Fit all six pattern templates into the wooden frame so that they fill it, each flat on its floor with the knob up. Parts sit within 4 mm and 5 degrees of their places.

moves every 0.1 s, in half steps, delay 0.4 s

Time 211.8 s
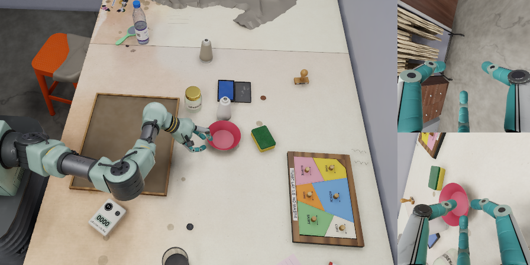C558 R505789422570571500429570500030t500477646i520512646m480511646e452727355 L181774481428561534565540565073t500545646i539478646m461478646e263791480

R495500509
hold
R498498500
hold
R500498498
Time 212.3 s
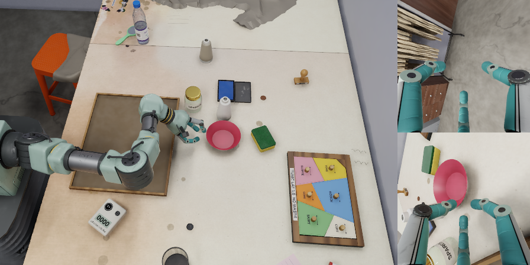C558 R501793431568573501427568499030t500477646i520512646m480511646e456731362 L181774481428561534565540565073t500545646i539478646m461478646e263790480

R506502499
R512508499
R520518500
R526524499
R528528499
R528528499500500500500
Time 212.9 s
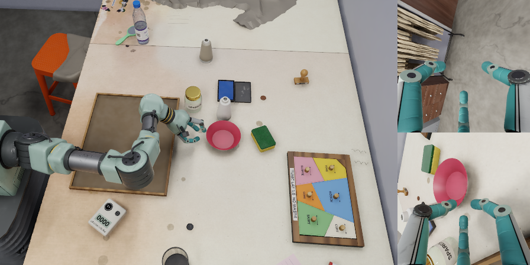C558 R502794431568573501427568499030t500477646i520512646m480511646e456732363 L181774480428561534565540565073t500545646i539478646m461478646e263790480

R524526500
R520520500
R514514499
R508508499
hold
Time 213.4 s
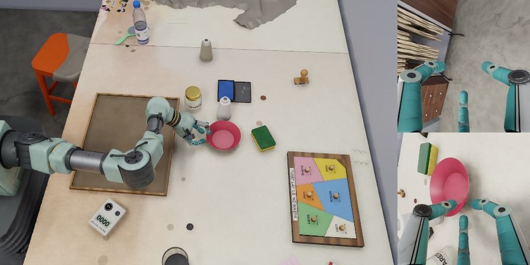C558 R507799431568573501427568499030t500477646i520512646m480511646e457734365 L181774481428561534565540565073t500545646i539478646m461478646e263790480

R502500498
hold
hold
hold
Rt500503500i497498500m503498500
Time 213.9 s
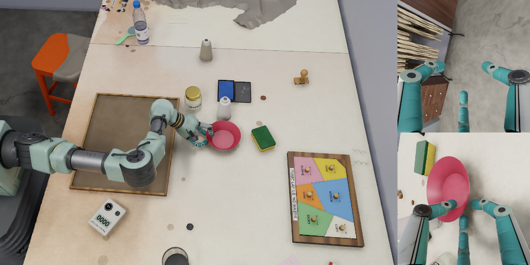C558 R510802432568573501427568499030t500477646i520512646m480511646e457735365 L181774481428561534565540565073t500545646i539478646m461478646e263790480

Rt500504500i496498500m504498500
Rt500504500i496497500m504498500
Rt500504500i496497500m504498500
Rt500504500i496497500m504498500
Rt500504500i495498500m504498500
Rt500504500i495498500m504498500
Rt500504500i495498500m504497500
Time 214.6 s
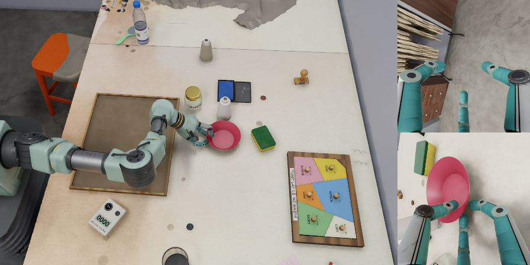C558 R510802432568573501427568499021t500481646i516509647m484509647e457735365 L181774480428561534565540565073t500545646i539478646m461478646e263790480

Rt500504500i495497500m504497500
Rt500504500i495497500m505497500
Rt500499500i499499499m505498500
Rt500501500i498498499m501500500
Rt500506497i493495495m506496496
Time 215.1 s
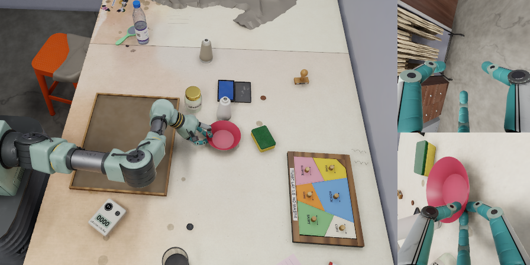C558 R510802432568573501427568499008t500487646i510506647m489506647e457735365 L181774480428561534565540565073t500545646i539478646m461478646e263790480

Rt500511495i487492492m512493492
Rt500514493i483490489m515491489
R497494494
R497492490
R498490478
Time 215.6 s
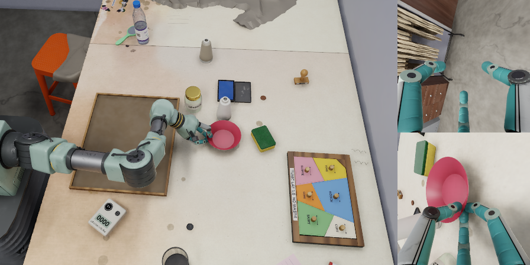C558 R510802432568573501427568499001t500489647i506504646m494504646e457735365 L181774481428561534565540565073t500545646i539478646m461478646e263790480

R497490466
R497492452
R496494440
R495494430
R494496424
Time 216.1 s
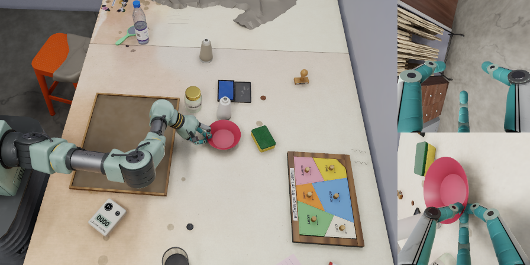C558 R510801430568573501427568499000t500490646i505504646m494504646e457734363 L181774481428561534565540565073t500545646i539478646m461478646e263790480

R494496424
R495498426
R495498434
R496500444
R496502458
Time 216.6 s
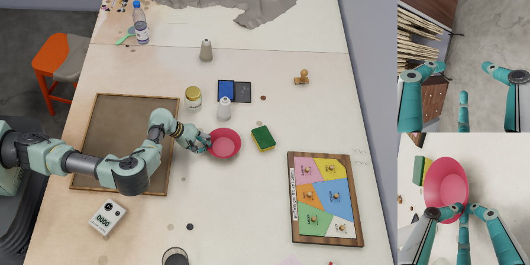C558 R509801418568573501427568499000t500490646i505504646m494504646e452729354 L181774480428561534565540565073t500545646i539478646m461478646e263790480

R497502472
R496500484
hold
hold
hold
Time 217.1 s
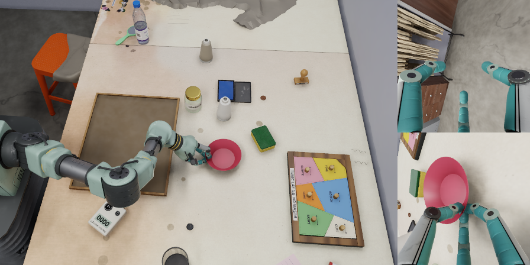C558 R508801407568573501427568499000t500490646i505504646m494504646e448727346 L181774480428561534565540565073t500545646i539478646m461478646e263791480

hold
Rt500506497i492495495m508495495
Rt500499500i499500500m501500500
Rt500499500i501501500m499501500
Rt500498500i502501500m498501500
Rt500497499i503502499m497502499
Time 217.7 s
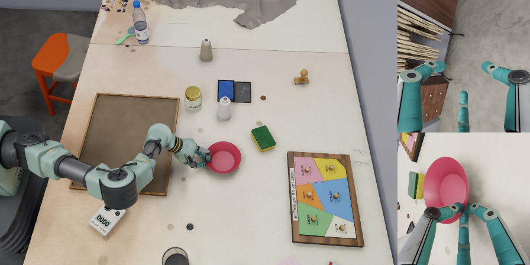C558 R508802406568573501427568499000t500490646i505504646m494504646e447726346 L181774481428561534565540565073t500545646i539478646m461478646e263791480

Rt500492500i508504500m493504500
Rt500485500i516508500m485508500
Rt500479500i521511501m479511501
Rt500475500i524513501m476513501
Rt500474500i525514500m475514500
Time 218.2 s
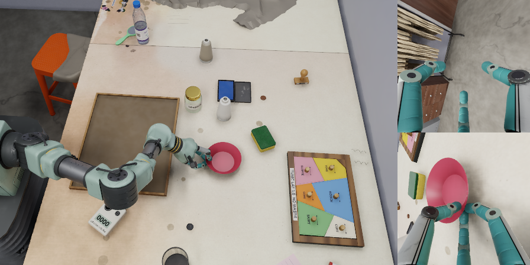C558 R508802406568573501427568499010t500484646i509507646m490506646e447726346 L181774481428561534565540565073t500545646i539478646m461478646e263791480

Rt500481500i520511500m480512500
hold
Ri509506500m492506500
Ri508506500m494506500
Ri507506500m494506500
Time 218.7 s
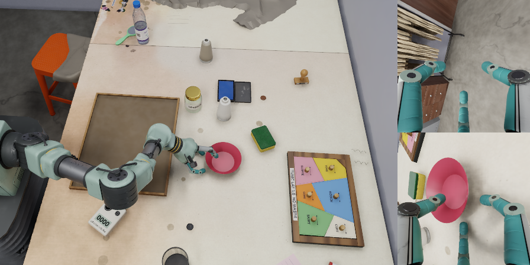C558 R508801406568573501427568499081t500448647i541523647m459523647e447726346 L181774480428561534565540565073t500545646i539478646m461478646e263791480

Ri507507500
Ri506507499m494506499
R498502496i506507499m494506499
R492498497m495506499
R486490497i505507500m496506500
R476480498m497506500e493494491
R466468497i502506500
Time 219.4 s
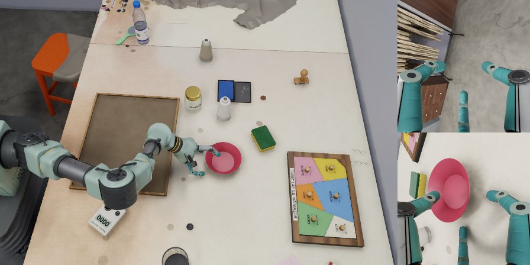C558 R508801406568573501427568499094t500445647i549526646m452526646e447726346 L181774480428561534565540565073t500545646i539478646m461478646e264791480

R466454497i500503500m501501500
R476438498i496497500m503497500
R488422499498498500500i496495501m504496501
R495402507496496500500
R496386521490486503500i498497500m502498500
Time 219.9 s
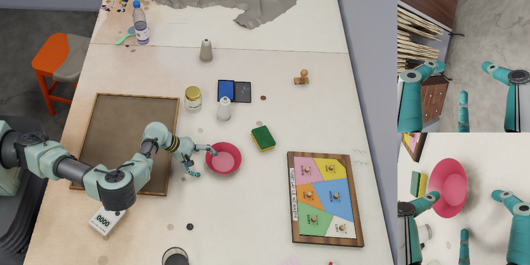C558 R504797406568573501427568499103t500445647i552533646m448532646e446725344 L181774481428561534565540565073t500545646i539478646m461478646e263791480

R494376541482472504500
R491386565476456500500
R487410588471440493500
R484440602470430485500
R485466608471424475500
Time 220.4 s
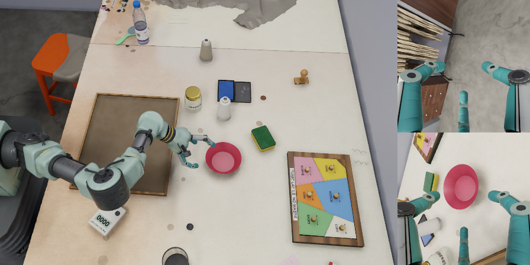C558 R503780408567574502426567492095t500445647i548528647m452528647e442716343 L181774480428561534565540565073t500545646i539478646m461478646e263791480

R485484610471422471500
R485492612469424467500
R483496614465426471500
R483496614456430478500
R487496608449434491500
